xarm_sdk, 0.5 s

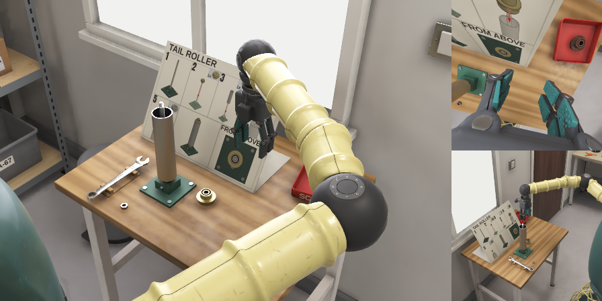R 753 178 179, 1 -1 -100, 33 -94 1, 61. Camera 115 -625 962, 45 65 -62, 83 -56 1
arm.set_servo_cartesian([753.1, 178.2, 178.8, 179.1, -0.3, 19.4])
arm.set_gripper_position(459)

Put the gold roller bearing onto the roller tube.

arm.set_servo_cartesian([655.0, 227.1, 98.2, 179.4, 0.2, 19.4])
